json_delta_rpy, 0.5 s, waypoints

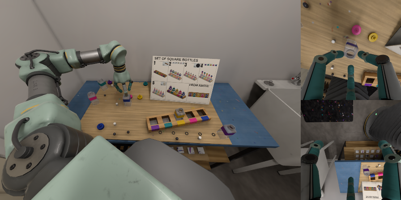R 334 -419 279, 0 0 -100, 0 100 0, 142, tips 0 -82 147, 71 41 147, -71 41 147. L 403 427 135, -1 0 -100, 99 -15 -1, 41, tips 0 28 147, 25 -14 147, -25 -15 146. Base. Head 32 47. Camera 91 43 559, 57 37 -73, 54 -84 0

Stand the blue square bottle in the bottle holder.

{"right": {"position": {"x": -0.2, "y": 0.1, "z": 0.1}, "rotation": {"roll": 0.1, "pitch": 0.0, "yaw": 0.0}}, "left": {"position": {"x": -1.8, "y": 1.0, "z": -25.4}, "rotation": {"roll": -0.4, "pitch": -0.2, "yaw": 0.0}, "index": {"index_x": -0.5, "index_y": -0.3, "index_z": 0.1}, "middle": {"middle_x": -0.1, "middle_y": -0.1, "middle_z": -0.1}}, "base": {"forward": 0.1, "left": -0.1, "turn_left": 0.0}}
